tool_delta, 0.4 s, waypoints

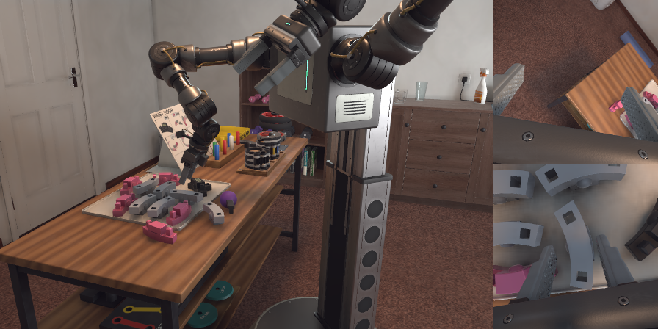R -216 493 1353, -38 92 12, 30 0 95, 46. L 8 75 741, -74 66 -11, -33 -21 92, 110. Base. Camera 597, 0 31 95, 100 0 0

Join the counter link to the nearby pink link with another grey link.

R480499546 L500500500 B500500500
